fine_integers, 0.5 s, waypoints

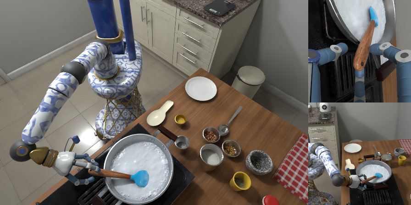R 702 81 218, 10 80 -59, 90 19 40, 43, tips 0 -31 146, 25 14 146, -25 14 146. Camera 902 328 965, -58 -3 -82, -2 100 -2
70211,8084,21786,-13791,-20787,-11262,4289,0,-3138,14598,2458,1436,14591,-2459,1437,14592

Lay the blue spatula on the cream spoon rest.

70125,8101,21866,-13800,-20789,-11262,3757,0,-2879,14635,2195,1272,14643,-2195,1273,14644
